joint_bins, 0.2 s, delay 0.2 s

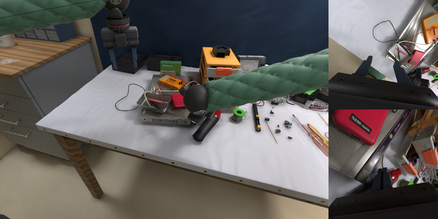R joints 106 22 -114 124 56 -84 39, 681 17 781, 62 -13 -78, 71 -33 62, 3. L joints 113 63 -96 119 106 -97 -96, 642 323 977, 0 0 -100, 47 -88 0, 60. Torso joints 463. Camera 143 28 1233, 74 22 -64, 28 -96 0

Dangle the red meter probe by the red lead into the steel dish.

132 127 129 129 132 128 128 0 128 128 128 128 128 128 128 139 128
